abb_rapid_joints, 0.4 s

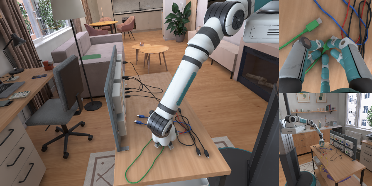R joints -60 98 45 155 -66 80, 407 398 821, 13 -56 -82, -99 2 -17, 25, tips 0 -21 147, 19 -6 147, 12 17 146, -13 16 144, -20 -5 144. Torso joints 943. Base. Camera 186 963 1410, 45 -75 -48, -88 -47 -9
MoveAbsJ [-59.6,98.0,44.7,154.6,-66.1,80.4], vmax, fine, tool0;
g_MoveTo 25.4;
Set_thumb [0.0,-20.7,146.9];
Set_index [19.3,-6.1,146.7];
Set_middle [12.1,17.1,146.3];
Set_ring [-12.8,16.0,144.2];
Set_little [-19.8,-4.9,143.8];
Set_torso [943.2];
Set_base [0.0,0.0,0.0];

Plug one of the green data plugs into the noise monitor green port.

MoveAbsJ [-61.8,95.9,42.0,156.6,-71.1,79.6], vmax, fine, tool0;
g_MoveTo 26.2;
Set_thumb [0.0,-20.8,146.9];
Set_index [19.5,-6.1,146.7];
Set_middle [12.3,17.2,146.2];
Set_ring [-13.2,17.5,146.6];
Set_little [-20.0,-6.5,146.9];
Set_base [0.0,-0.1,0.0];
